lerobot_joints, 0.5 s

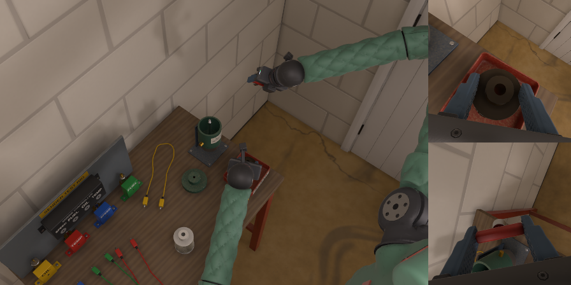R joints 34 108 -54 121 -126 46 -57, 576 -738 286, 53 -31 -79, -85 -21 -48, 55. L joints 49 -8 -79 88 -132 58 -2, 539 -512 108, 2 -69 -72, -100 -3 0, 52. Torso joints 795. Camera 425 311 1584, 15 -50 -85, -95 -30 1
{"right_j1.pos": 33.8, "right_j2.pos": 108.4, "right_j3.pos": -53.9, "right_j4.pos": 121.1, "right_j5.pos": -125.7, "right_j6.pos": 45.9, "right_j7.pos": -57.2, "right_grip.pos": 50, "left_j1.pos": 48.8, "left_j2.pos": -8.1, "left_j3.pos": -78.7, "left_j4.pos": 87.8, "left_j5.pos": -131.6, "left_j6.pos": 58.1, "left_j7.pos": -1.7, "left_grip.pos": 47, "t1.pos": 795.3}

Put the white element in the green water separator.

{"right_j1.pos": 33.8, "right_j2.pos": 108.4, "right_j3.pos": -53.9, "right_j4.pos": 121.1, "right_j5.pos": -125.8, "right_j6.pos": 45.9, "right_j7.pos": -57.1, "right_grip.pos": 41, "left_j1.pos": 49.8, "left_j2.pos": -8.0, "left_j3.pos": -77.9, "left_j4.pos": 89.1, "left_j5.pos": -131.1, "left_j6.pos": 59.4, "left_j7.pos": -0.9, "left_grip.pos": 55, "t1.pos": 795.3}
